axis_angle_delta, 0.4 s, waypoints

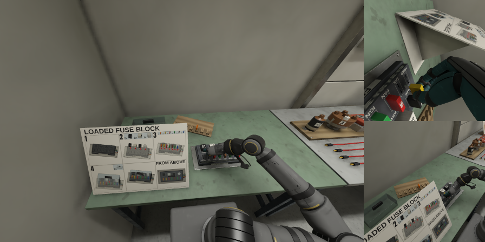R 362 -17 84, 54 4 -84, 0 100 4, 4, tips 13 29 105, 19 46 106, 4 47 105. Base. Camera 23 151 596, 75 -7 -65, -9 -100 0

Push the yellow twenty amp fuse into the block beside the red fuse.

position: -0.1 0.0 -0.5; rotation: 0.27 0.88 0.40 0.4; gripper: 0.0; thumb: 0.2 1.1 -0.4; index: -0.1 -0.7 -0.3; middle: 0.0 -0.4 -0.2
base: 0.0 0.0 0.0
